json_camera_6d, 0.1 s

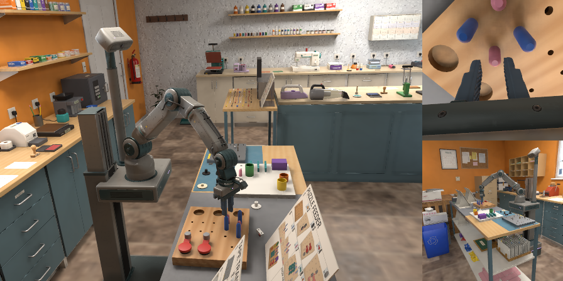R 66 281 1344, 4 94 34, -67 28 -69, 27. Base. Camera 814, -4 -94 -34
{"arm": {"position": [0.066, 0.281, 1.344], "rotation": [0.745, 0.197, -0.638, -0.666, 0.278, -0.692], "gripper": 0.027}, "base": [0.000, 0.000, 0.000]}

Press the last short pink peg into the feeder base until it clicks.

{"arm": {"position": [0.071, 0.245, 1.371], "rotation": [0.763, 0.190, -0.618, -0.645, 0.280, -0.711], "gripper": 0.027}, "base": [0.000, 0.000, 0.000]}
